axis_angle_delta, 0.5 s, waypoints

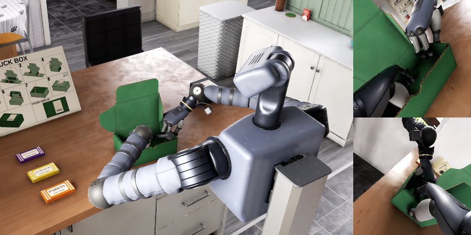R 566 -36 988, 3 15 -99, -5 99 15, 7, tips 17 38 123, 23 60 124, 6 61 123, -10 43 54, -22 42 51. L 575 87 961, 13 -6 -99, -89 43 -14, 35, tips 17 -23 124, 24 -73 125, 6 -73 126, -10 -40 66, -21 -39 59. Base. Camera -671 803 2129, 67 -47 -57, -54 -84 6

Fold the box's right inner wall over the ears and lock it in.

right position: 0.1 0.0 -1.2; rotation: -0.30 0.95 -0.05 2.6; gripper: 0.1; thumb: 0.0 1.3 -0.5; index: 0.0 -0.2 -0.1; middle: 0.0 0.0 0.0; ring: 0.0 0.0 0.1; little: 0.1 0.0 0.0
left position: 0.3 0.7 4.9; rotation: 0.54 0.84 0.08 0.3; gripper: 5.7; thumb: -0.3 1.7 0.0; index: 0.0 -0.3 0.0; middle: 0.0 -0.3 0.0; ring: 0.0 0.0 0.0; little: 0.0 0.0 0.0
base: 0.0 0.0 0.0
